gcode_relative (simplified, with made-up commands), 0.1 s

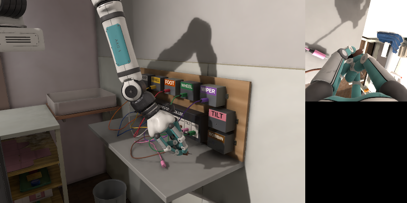R 492 -487 86, 44 -43 -79, -56 -82 13, 12, tips 0 -15 151, -20 6 98, 9 13 147, -6 10 145, 9 3 130. Base. Camera 68 -1002 415, 51 83 -24, 85 -53 -2

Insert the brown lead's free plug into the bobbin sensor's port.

G91 G1 X7.6 Y-0.7 Z4.7 A-0.3 B-0.2 C4.1 S0.0
